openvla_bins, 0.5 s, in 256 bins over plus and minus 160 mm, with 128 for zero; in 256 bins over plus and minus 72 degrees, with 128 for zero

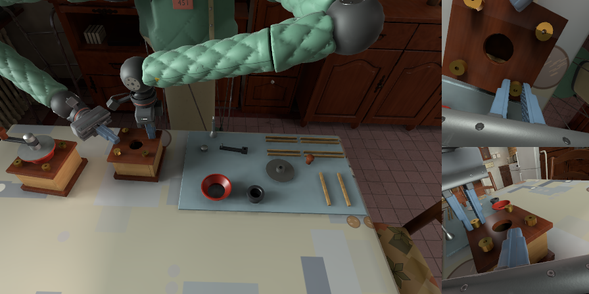R -325 -24 812, 82 54 -19, -54 62 -57, 0. L -216 -48 833, -3 66 75, -11 -75 65, 18. Base. Camera 716, 3 -66 -75

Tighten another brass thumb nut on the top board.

128 128 128 128 128 128 0 128 128 128 130 95 89 71 128 128 128
